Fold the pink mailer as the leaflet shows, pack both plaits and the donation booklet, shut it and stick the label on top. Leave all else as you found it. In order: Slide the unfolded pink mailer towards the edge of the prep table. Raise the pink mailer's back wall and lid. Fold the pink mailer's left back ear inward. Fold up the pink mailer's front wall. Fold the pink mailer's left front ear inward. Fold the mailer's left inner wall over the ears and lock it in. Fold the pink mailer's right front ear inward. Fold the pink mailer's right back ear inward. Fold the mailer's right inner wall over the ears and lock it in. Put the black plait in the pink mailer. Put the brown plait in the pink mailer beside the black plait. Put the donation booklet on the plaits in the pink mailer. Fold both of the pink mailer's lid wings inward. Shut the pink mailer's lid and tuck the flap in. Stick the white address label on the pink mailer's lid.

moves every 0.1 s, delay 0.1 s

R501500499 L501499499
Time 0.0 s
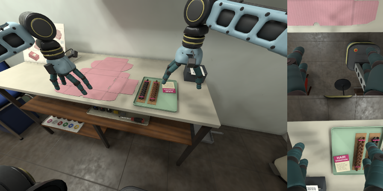C543 R534560338500600500403500523112t519434631i519566631m481566631r481434631e577518276 L421569341500600500597500477111t519566631i519434631m481434631r481566631e381535279 E513543

R501497499 L501497499
R501492499e499493501 L501492499e501492501
R500484498e499485501 L500484499e500484500
R500476498e499477501 L500476498e500476500
R500469498e498473501 L500469498e501471501
R501466499e497471501 L501466498e502469501
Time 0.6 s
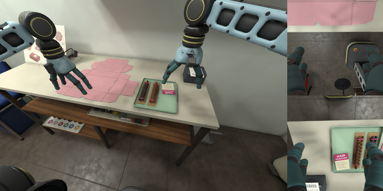C543 R534559338500600500403500523112t519434631i519566631m481566631r481434631e577518276 L421569340500600500597500477111t519566631i519434631m481434631r481566631e381535279 E513543

R501468499e498472501 L501467499e501470501
R501470499e498472501 L501469499e501470501
R501472499e499473501 L501471499e501471501
R501471499e499473500 L501471499e501471501
R501473498e499474501 L501473499e501473501
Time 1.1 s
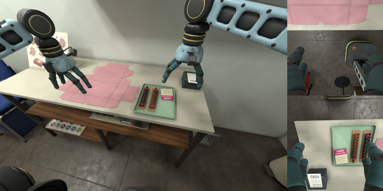C543 R534558338500600500403500523112t519434631i519566631m481566631r481434631e576518276 L421567340500600500597500477111t519566631i519434631m481434631r481566631e382534279 E513543

R501474498e499474501 L501473499e501473501
R501474498e499474501 L500473499e500473501
R500474499e499474501 L500473499e500473500
R500477499e501475501 L500477498e499474500
R500485499e501481501 L501485498e499481500
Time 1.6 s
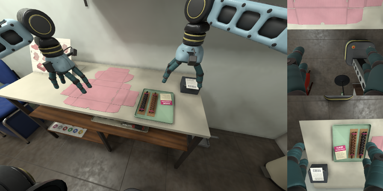C543 R534559338500600500403500523112t519434631i519566631m481566631r481434631e576518276 L421568341500600500597500477111t519566631i519434631m481434631r481566631e381535279 E513543

Re500490501
hold
hold
hold
hold
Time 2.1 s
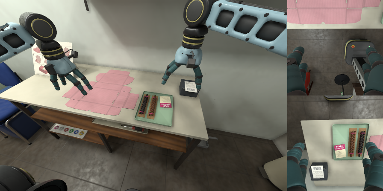C543 R534560338500600500403500523112t519434631i519566631m481566631r481434631e577518276 L421569340500600500597500477111t519566631i519434631m481434631r481566631e381535279 E513543

R501493498t500506500i500494500m500494500r500506500 L501493498t500494500i500506500m500506500r500494500
R501488498t500512500i500488500m500488500r500512500 L501488499t500488500i500512500m500512500r500488500
R501489498t500512500 L501488499t500488500i500512500m500512500r500488500
R501493498t500511500i500489500m500489500r500511500 Lt500489500i500511500m500511500r500489500
Rt500511500i500489500m500489500r500511500 Lt500489500i500511500m500511500r500489500
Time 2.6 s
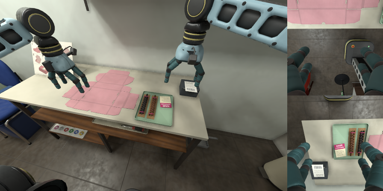C543 R534557338500600500403500523090t519447631i519554631m481554631r481446631e576517276 L421566340500600500597500477090t519553631i519446631m481446631r481554631e382534279 E513543

Rt500511500i500489500m500489500r500511500 Lt500489500i500511500m500511500r500489500
Rt500511500i500489500m500489500r500511500 Lt500489500i500511500m500511500r500489500
Rt500511500i500490500m500490500r500510500 Lt500489500i500511500m500511500r500489500
Rt500511500i500489500m500489500r500511500 Lt500489500i500511500m500511500r500489500
Rt500505500i500490500m500490500r500510500 Lt500495500i500510500m500510500r500490500
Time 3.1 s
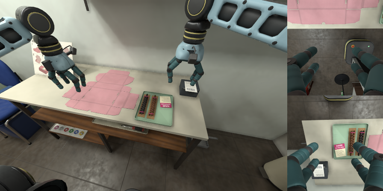C543 R534557338500600500403500523058t519464632i519539632m481539632r481461632e576517276 L421566340500600500597500477058t519536631i519462631m481462631r481538632e382534279 E513543

R502499498t500504500i500496500m500496500r500504500 L501498498t500495500i500505500m500505500r500495500
R502499497i500496499m500496499r500504499 L501498497t500499500i500501500m500501500r500499500
Rt500507499i500493499m500493499r500507499 Lt500493499i500508499m500508499r500492499
Rt500501499i500499499m500499499r500501499 Lt500499500i500501500m500501500r500499500
Ri500499500m500499500r500501500 Lt500494498i500509498m500509498r500491498
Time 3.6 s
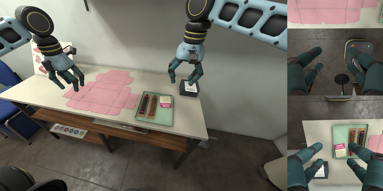C543 R534557338500600500403500523043t519471631i519530631m481530631r481470631e576517276 L421566340500600500597500477043t519529631i519470631m481470631r481530631e382534279 E513543

Rt500498500 Lt500502500i500499500m500499500r500501500
hold
L501499499500501500500
L502499500501504501500
L504500502501511502500
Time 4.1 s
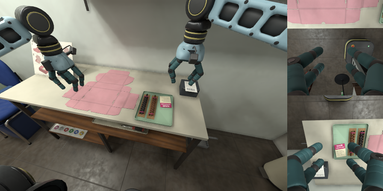C543 R534557338500600500403500523046t519469631i519531631m481531631r481469631e576517276 L422566340500600500597500476045t519531631i519469631m481469631r481531631e382534279 E513543

L506501504501519503500e504499507
L509502506501529504500e506500511
L513503508501538505500e508500514
L517504510501547506500e510499516
L522506511500555506500e512500519
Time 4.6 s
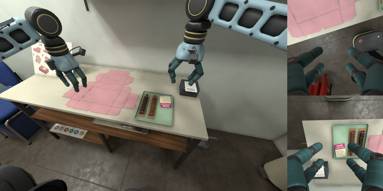C543 R534557338500600500403500523046t519469631i519531631m481531631r481469631e576517276 L425567343494600502578506438045t519531631i519469631m481469631r481531631e384534283 E513543

L526508512499563507500e514502521
L530511513497568507500e516505524
L533513512496573507500e517509525
L536516512496575506500e518513526
L538518510495577505500e518516525
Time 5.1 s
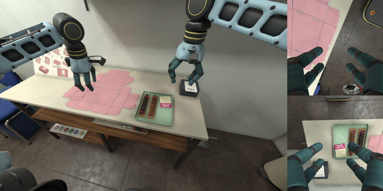C543 R534556338500600500403500523046t519469631i519531631m481531631r481469631e576517276 L437572349489599507492506401045t519531631i519469631m481469631r481531631e391536293 E513543

L540520508495577504500e518519524
L540521506495575503500e517522522
L538521504496571501500e515524519
L535521502496565500500e515524517
L532519500497559500500e513526514
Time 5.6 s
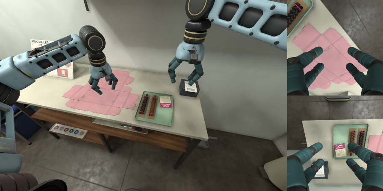C543 R534557338500600500403500523046t519469631i519531631m481531631r481469631e576517276 L454582352495599509406498465045t519531631i519469631m481469631r481531631e397544301 E513543

L528517499498552499500e514523513
L523515499499544499500e510522509
L518512498499534499500e508517507
L513508498500525499500e506511505
L509504498500515499500e504507502
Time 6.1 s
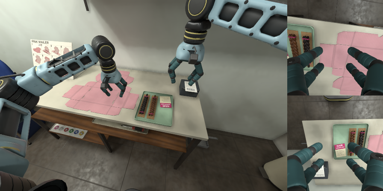C543 R534557338500600500403500523046t519469631i519531631m481531631r481469631e576517276 L463587352501600508402499519045t519531631i519469631m481469631r481531631e401552305 E513543

hold
hold
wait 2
R501500499
R505505498499499501500
R513515496498497502500e516516503
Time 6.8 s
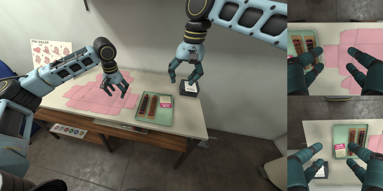C543 R535557338500600499403500523046t519469631i519531631m481531631r481469631e577517276 L463587352502600508403500523045t519531631i519469631m481469631r481531631e402553305 E513543

R525528492497495504500e533532503
R539540489497493505500e548549500 L501500499
R554548486499494506500e558562492
R567551483502496504500e562569480
R576549479506500501500e560571468
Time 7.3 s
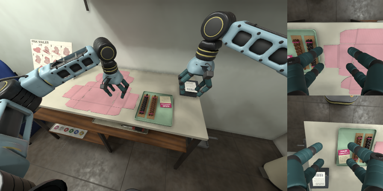C543 R553575333493600498401493515046t519469631i519531631m481531631r481469631e596537274 L463588352502600508403500523045t519531631i519469631m481469631r481531631e401553305 E513543

R580543476508504497500e553565459
R577535474508507494500e542553455 Le502503502
R565525476507508492500e531538459
R545515482504506493500e518524472
R524507489502503495500
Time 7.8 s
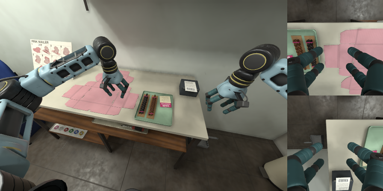C543 R580587325500600508403498523046t519469631i519531631m481531631r481469631e613557257 L463587352502600508403500523045t519531631i519469631m481469631r481531631e401554306 E513543

hold
hold
hold
hold
hold
hold
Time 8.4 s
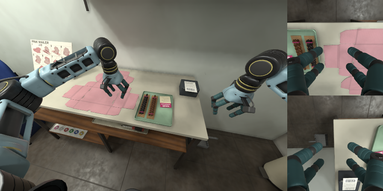C543 R581588324502600508403500523046t519469631i519531631m481531631r481469631e614559256 L463588352502600508403500523045t519531631i519469631m481469631r481531631e402554305 E513543

hold
R499499499
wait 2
R499500499 B500502500
B501507500
B503516500
B505525500
B506534501
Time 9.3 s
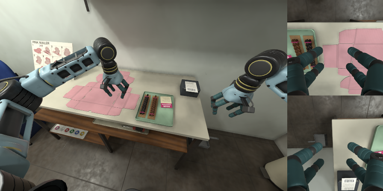C543 R581588324501600509403499523046t519469631i519531631m481531631r481469631e611559257 L463587352501600509403499523045t519531631i519469631m481469631r481531631e399554307 E513543

B507541501
B508549501
L499499499 B510555500
B511560500
B511564501
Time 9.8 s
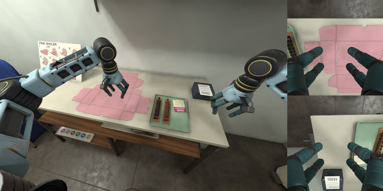C543 R581588324502600509403500523046t519469631i519531631m481531631r481469631e610559258 L463587352502600509403500523045t519531631i519469631m481469631r481531631e398554307 E513543

B511567501
B512569501
B513569501
B512569501
B512568501
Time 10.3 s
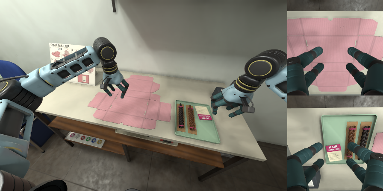C543 R581588324502600508403500523046t519469631i519531631m481531631r481469631e611559257 L463588352502600508403500523045t519531631i519469631m481469631r481531631e398554307 E513543

B511565501
B511561501
B510556500
B509550500
B507542501
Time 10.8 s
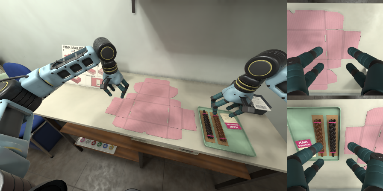C543 R581588324502600508403500523046t519469631i519531631m481531631r481469631e612559256 L463588352502600508403500523045t519531631i519469631m481469631r481531631e400554306 E513543

B506535501
B505527500
B503518500
B502509500
hold
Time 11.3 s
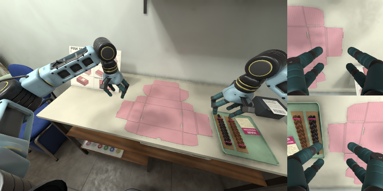C543 R581588324502600508403500523046t519469631i519531631m481531631r481469631e615559255 L464588352502600508403500523045t519531631i519469631m481469631r481531631e402554305 E514543

hold
hold
hold
hold
hold
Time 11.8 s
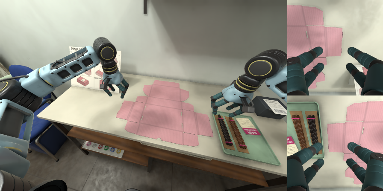C543 R581588324502600508403500523046t519469631i519531631m481531631r481469631e614559256 L463588352502600508403500523045t519531631i519469631m481469631r481531631e401554306 E513543

hold
hold
E491509
E471529
E450548
E444554
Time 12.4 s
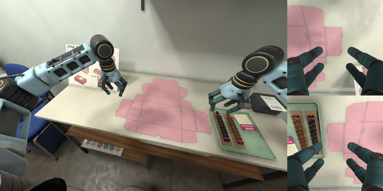C546 R575587330501600508401500517046t519469631i519531631m481531631r481469631e612557264 L456586351501600509401500517045t519531631i519469631m481469631r481531631e397552300 E510546

E459540
hold
hold
hold
hold
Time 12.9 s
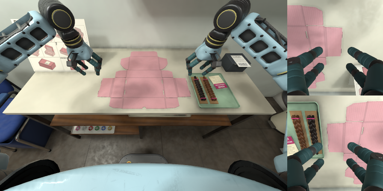C556 R557584345500600509400500499046t519469631i519531631m481531631r481469631e605555286 L436583344500600509400500499045t519531631i519469631m481469631r481531631e387550284 E500556

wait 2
R500513516505500500500t500506500i500494500m500494500r500506500 L500514516505500500500t500494500i500506500m500506500r500494500
R499527533509500500500t500512500i500488500m500488500r500512500 L501528533509500500500t500488500i500512500m500512500r500488500
R499539547513500500500t500512500i500488500m500488500r500512500 L501539546513500500500t500488500i500512500m500512500r500488500
R499543552515500500500t500511500i500488500m500488500r500512500 L501543551514500500500t500491500i500509500m500509500r500491500
R500544552516500500500t500507498i500488497m500488497r500512497 L500544551515500500500t500492497i500512496m500512496r500488496
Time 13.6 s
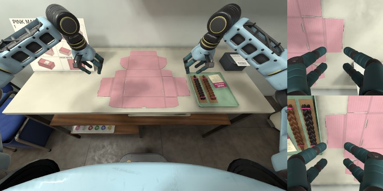C556 R556594358500598519400500499022t519481631i519519631m481519631r481480631e602558288 L436594357500598519400500499022t519519631i519480631m481480631r481520631e389554287 E500556

R499543551516500500500t500503500i500496500m500496500r500504500 L501543550516500500500t500496500i500504500m500505500r500495500
R500543550515500500500t500508498i500488496m500488496r500512496 L501543549516500500500t500492498i500512496m500512496r500488496
R499543548515500500500t500516494i500478489m500478489r500522489 L500544547515500500500t500485494i500523489m500523489r500477489
R500545538512500500500t500502500i500496499m500496499r500504499 L500546537512500500500t500498500i500504499m500504499r500496499
R500545525509500499500t500494503i500509504m500508504r500492504 L500545525509500501500t500506503i500492504m500492504r500508504e513516506
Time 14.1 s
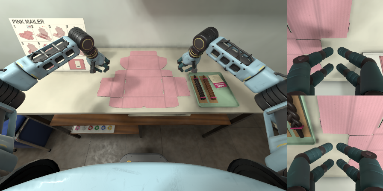C556 R556612379499593538400499500000t519492628i519505627m481506627r481494627e595566292 L436612378500593538400500499000t519508628i519496626m481494627r481506627e396562291 E500556

R500538513m500509504r500491504 L501538512m500491504r500509504
R500528504 L500528504
R499516500502499500500t500498500 L500516500
R500507499
hold
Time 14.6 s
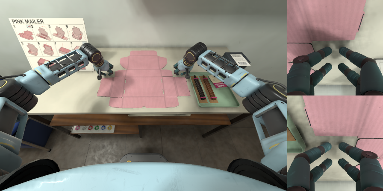C556 R556623382500591542400500499013t519485631i519514631m481514631r481486631e593570292 L436623381499591542400500499012t519515631i519486631m481486631r481514631e398565292 E500556

Li500499500
Ri500501500
hold
R500501497 L500501496
R500501491e506498496 L500501491i500498500
R500501482 L500501482
R500501471 L500501470
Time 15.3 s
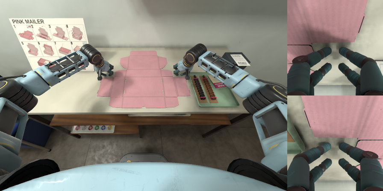C556 R556623381500591542400500499013t518485631i519514631m481515631r481485631e595570291 L436623380499591542400500499013t518515631i519485631m481485631r481515631e396565291 E500556

R500501464 L500501462t501501500
R500501460 L500501457500499499500i500499501
R500501459500499500500i500502501 L499501455
R500501459t500500501 L499501455
R499501459 L499501455499499500500t500501500
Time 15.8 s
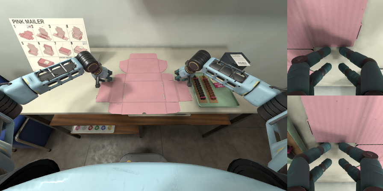C556 R556623367499590543400500498013t518485631i519515631m481515631r481485631e604570282 L436623365499590543400500498014t519515631i519484631m481485631r481515631e387565281 E500556

R499501459499499500500 L500502455
R500502464 L500501461i500500501
R500502473 L500501470
R500502481t501499500 L500501479
R500502486 L499502485t500499500i500499500
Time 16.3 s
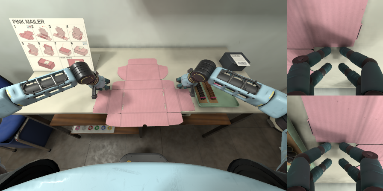C556 R556623354499590543400500497013t518485632i519515631m481515631r481485631e610569275 L436623350499590543400500497014t519516631i519485632m481485631r481515631e381564274 E500556

R500502490 L500502489499499500500
R500502493 Li500499500
hold
Rt500499500 Li500499500
hold
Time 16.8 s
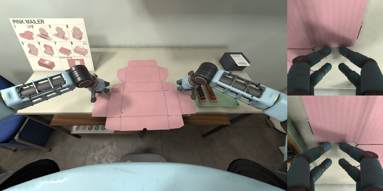C556 R556623351499590543400500497014t519485631i519515631m481515631r481485631e611568274 L436623347499591542400500496013t519515631i519485631m481485631r481515631e380564273 E500556

hold
R490486499500499500500 L499487508498497495500
R478473498501499500500i500501500 L500474516495493488500
R461469488503499500500e489497517 L500473522493488480500e501490506
R450476476504500500500i500499500 L500482520490485474500
R443484465505500500500t500501500 L500492519489483470500
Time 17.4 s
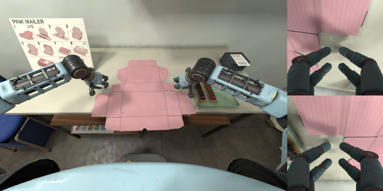C556 R545615347499589545400500496015t519484631i519516631m481515631r481485631e608568278 L436617352511593536403518485014t519515631i519485631m481485631r481515631e380561274 E500556

R441487461505500501500i500499500 L500497517489483468500i500501500
R441491459506497501500 L500499517489483468500
R442494457507494502500 L500500516489483468500
R445499454510490502500 L501500516489482469500
R448503451512486503500 L501501516489482469500
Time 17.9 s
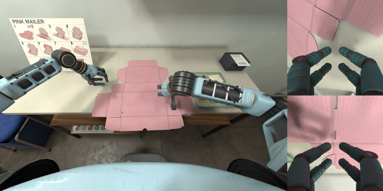C556 R521612331495585553400500491013t519485631i519515631m481515631r481485631e598574286 L437616359545585528427553457013t519515631i519485631m481485631r481515631e381564274 E500556

R449506449514483504500 L501501515489482469500
R450508449514482504500e475520507 L501502515489482469500
R451509450514482504500 L502502515489482469500
R455511453513483504500 L501502515489482468500
R465516463511486503500 L502502515489482468500
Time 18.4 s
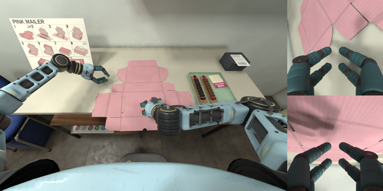C556 R500615311477572566405499467013t519485631i519515631m481515631r481485631e587583289 L438617366571563530469567433013t519515631i519485631m481485631r481515631e384571275 E500556

R476520474507490502500 L502502515489482469500
R488522486504495501500 L503502515489482469500
R495520493 L503502514489482469500
R500517498 L503502514489482469500
R501514499 L503502515489482469500e519529498
